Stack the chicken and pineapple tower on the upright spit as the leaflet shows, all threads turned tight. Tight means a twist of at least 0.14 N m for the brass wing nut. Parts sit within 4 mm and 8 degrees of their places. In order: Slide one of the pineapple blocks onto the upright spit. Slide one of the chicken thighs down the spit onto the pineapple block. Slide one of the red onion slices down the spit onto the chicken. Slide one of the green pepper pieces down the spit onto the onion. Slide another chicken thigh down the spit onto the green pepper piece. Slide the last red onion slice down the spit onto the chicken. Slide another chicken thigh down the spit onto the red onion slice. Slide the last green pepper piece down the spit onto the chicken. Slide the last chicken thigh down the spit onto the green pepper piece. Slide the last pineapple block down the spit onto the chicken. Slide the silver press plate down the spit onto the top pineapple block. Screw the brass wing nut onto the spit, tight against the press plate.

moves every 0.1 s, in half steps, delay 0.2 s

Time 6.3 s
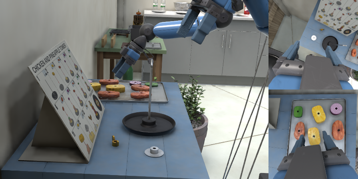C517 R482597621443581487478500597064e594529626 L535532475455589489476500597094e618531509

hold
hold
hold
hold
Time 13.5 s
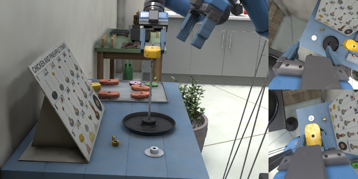C517 R517551524498581442400500503054e584523600 L536534475455589489476500597094e618533509

R500500503
hold
hold
R500498500
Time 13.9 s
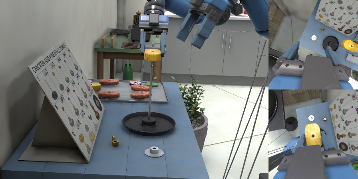C517 R517552524498581441400500503054e584523600 L536534476455588489476500597094e618533509

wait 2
R500500500
R499506502
R499508502
R500508500
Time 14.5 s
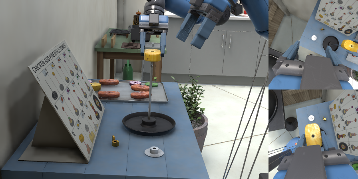C517 R517553524498581441400500503054e584523600 L536534476455588489476500597094e618533509

R500508500
R502510501
R500500500
hold
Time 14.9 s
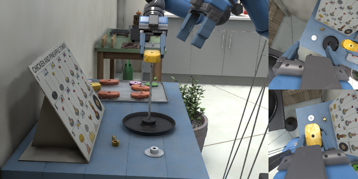C517 R517553524498581441400500503054e584523600 L537534476455588489476500597094e618533509

R500498500
hold
hold
hold
